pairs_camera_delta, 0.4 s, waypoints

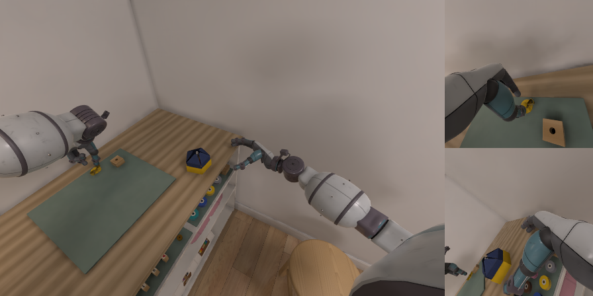R 54 26 824, -98 15 11, -2 -65 76, 119, tips 21 -24 146, 30 141 147, 6 140 149. L -555 59 776, 0 72 70, 100 0 0, 14, tips 21 -34 153, 23 -82 155, 9 -54 93. Base. Head -24 44. Camera 1465, 0 -72 -69

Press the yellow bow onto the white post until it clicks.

R: position x=+0 y=+0 z=+0 thumb thumb_x=+0 thumb_y=+0 thumb_z=+0 index index_x=+0 index_y=-1 index_z=+0 middle middle_x=+0 middle_y=+0 middle_z=+0 | L: position x=+0 y=+11 z=+11 rotation rx=+0.0 ry=+0.0 rz=+0.1 grip=-8 thumb thumb_x=+0 thumb_y=-6 thumb_z=-1 index index_x=+1 index_y=+8 index_z=-2 middle middle_x=+0 middle_y=+0 middle_z=-3 | base forward=+0 left=+0 turn_left=+0.0 | head pan=+0.1 tilt=-0.1
